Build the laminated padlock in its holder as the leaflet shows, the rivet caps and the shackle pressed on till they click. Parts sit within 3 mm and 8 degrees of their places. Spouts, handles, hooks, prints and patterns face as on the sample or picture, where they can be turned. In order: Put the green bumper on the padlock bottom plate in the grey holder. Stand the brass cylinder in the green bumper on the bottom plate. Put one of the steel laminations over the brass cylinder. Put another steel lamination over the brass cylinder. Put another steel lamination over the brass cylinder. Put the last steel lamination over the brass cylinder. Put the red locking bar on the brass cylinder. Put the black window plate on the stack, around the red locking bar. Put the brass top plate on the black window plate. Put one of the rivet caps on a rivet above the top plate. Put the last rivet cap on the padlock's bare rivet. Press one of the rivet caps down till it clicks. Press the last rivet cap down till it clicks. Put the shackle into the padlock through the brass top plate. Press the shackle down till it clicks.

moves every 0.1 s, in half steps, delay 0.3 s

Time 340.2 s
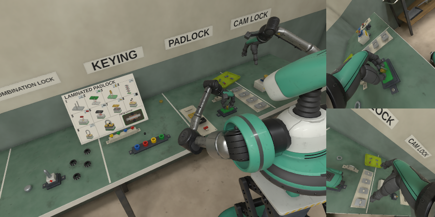C539 R599632507500600500478500598096t515488623i523606624m506606625r489541583l478542589e674628459 L568698488502600503409503459019t515470624i524436626m506436625r490460566l478461559e507679411

Rl500501497
R496502497497500504500r500500499l501500498
R489506494495500509500l501500499
R481510489492502515500e506504499
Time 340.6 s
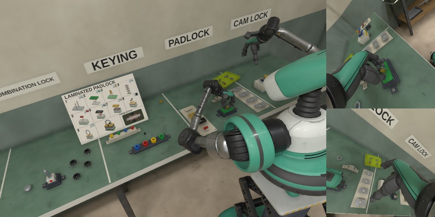C539 R599632507500600500478500598096t515488623i524605624m506606625r490540567l478538561e674628459 L568698488502600503409503459019t515470624i524436626m506436625r490460566l478461559e507679411

R472514484489504523500e510504497
R465514477484506530500e512508498
R458516470477506535500e512512498
R453516463470508540500e512512498
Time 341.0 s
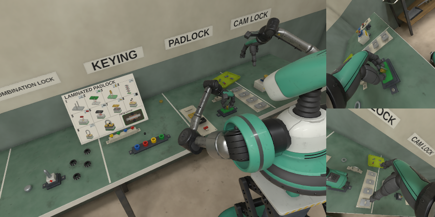C539 R597633506494600497478502598096t515488623i524605624m506606625r490540566l479539560e674629459 L568698488502600503409503459019t515470624i524436626m506436625r490460566l478461559e507679411

R450512457461512547500e519514495
R448510450453516550500e523516493
R447502444444520553500e523518493
R448494442434524555500e523520493
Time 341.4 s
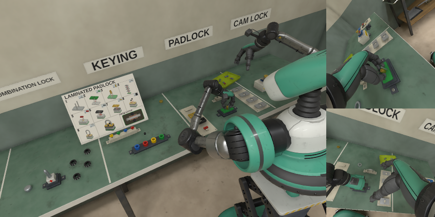C539 R585637498465591479482515597096t515488623i524605624m506606625r490540566l479539560e677631458 L568698488502600503409503459019t515470624i524436626m506436625r490460566l478461559e507679411

R450484440421526556500e523522491
R457472444412530554500e526522489
R467462449400534553500e528522488
R473456460388534549500e530522486
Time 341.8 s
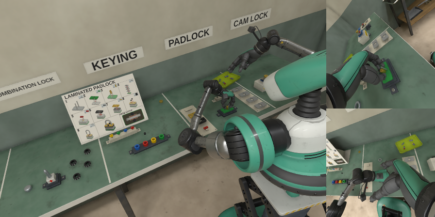C539 R574636487434563458484544589096t515488623i524605624m506606625r490540566l479539560e681634457 L568698488502600503409503459019t515470624i524436626m506436625r490460566l478461559e507679411

R481446475376534549500e528520486
R487436494366534548500e526518486
R494432517362532547500e520514489
R500432542362530547500e516508490
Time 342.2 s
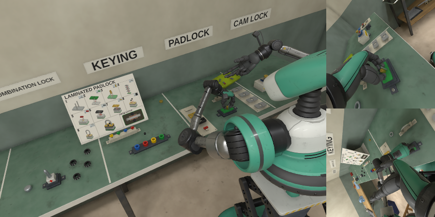C539 R565625476410490458473589536096t515488623i524605624m506606625r490540566l479539560e687639455 L568698488502600503409503459019t515470624i524436626m506436625r490460566l478461559e507679411

R507446566364530547500e511506493
R517466583365532544500e511504493
R523496594363532541500e509504495
R531522597363534539500
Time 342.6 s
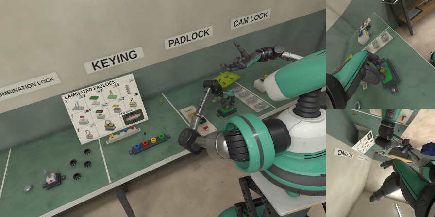C539 R564610481416446508447578467096t515488623i524605624m506606625r490540566l479539560e691641452 L568698488502600503409503459019t515470624i524436626m506436625r490460566l478461559e507679411

R537554596366536536500
R546574591370540534500
R553590580376544531500
R560596565385548528500
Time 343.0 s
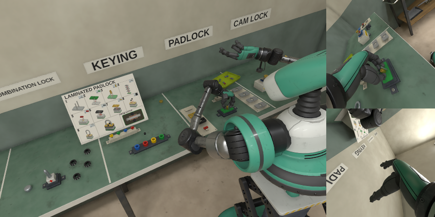C539 R570611505445474579419494442096t515488623i524605624m506606625r490540566l479539560e693641451 L568698488502600503409503459019t515470624i524436626m506436625r490460566l478461559e507679411

R562600547394550523500e502492498
R565598529402548519500e505488497
R563592511411548514500e506488497
R560588492418546511500e504492499 L500500498
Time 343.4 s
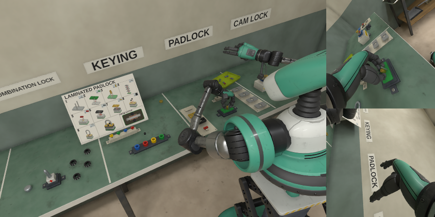C539 R583632521471542586416445499096t515488623i524605624m506606625r490540566l479539560e694641450 L568698488502600503409503459019t515470624i524436626m506436625r490460566l478461559e507679411

R555578480426542506500e502492498
R552566473435538501500e502492498
R549554469446534498500e502492498
R545546468454530498500e502496498
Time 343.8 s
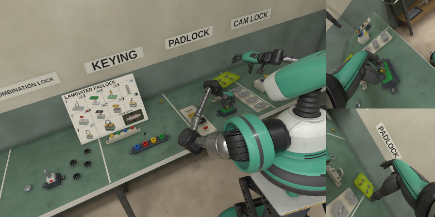C539 R596654521488585550432456558096t515488623i524605624m506606625r490540566l479539560e696639449 L568698488502600503409503459019t515470624i524436626m506436625r490460566l478461559e507679411

R539532469462526497500e505494497
R532526472469520494500
R525520477477516495500
R519512482482510496500
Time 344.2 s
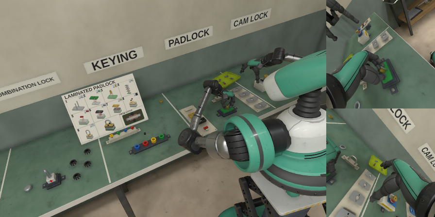C539 R606666513496598517450483585096t515488623i524605624m506606625r490540566l479539560e697638449 L568698488502600503409503459019t515470624i524436626m506436625r490460566l478461559e507679411

R512506490490506497500
hold
R500500498498500500500
hold
